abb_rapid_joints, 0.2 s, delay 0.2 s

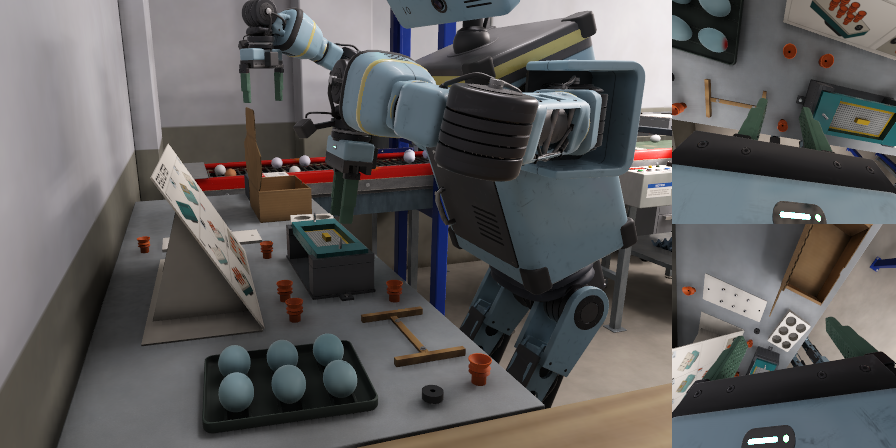R joints 153 70 -104 91 -75 115 -106, 422 -478 350, 0 0 -100, -79 -62 0, 110. L joints 112 41 -80 127 90 -98 85, 395 148 183, 14 0 -99, -1 -100 0, 46. Torso joints 453. Base. Camera 643 988 404, -26 -93 -27, -96 28 -2
T_ROB_R: MoveAbsJ [153.3,70.2,-104.5,90.9,-75.0,115.1,-105.8], vmax, fine, tool0;
T_ROB_R: g_MoveTo 110.0;
T_ROB_L: MoveAbsJ [112.0,41.2,-79.6,126.8,89.5,-97.6,84.5], vmax, fine, tool0;
T_ROB_L: g_MoveTo 46.0;
Set_torso [453.3];
Set_base [0.0,0.0,0.0];

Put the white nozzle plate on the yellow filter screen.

T_ROB_R: MoveAbsJ [155.8,63.4,-109.4,83.7,-72.8,113.2,-90.0], vmax, fine, tool0;
T_ROB_L: MoveAbsJ [113.4,55.2,-76.5,122.3,96.5,-101.1,67.3], vmax, fine, tool0;
Set_base [-0.2,-0.1,0.0];
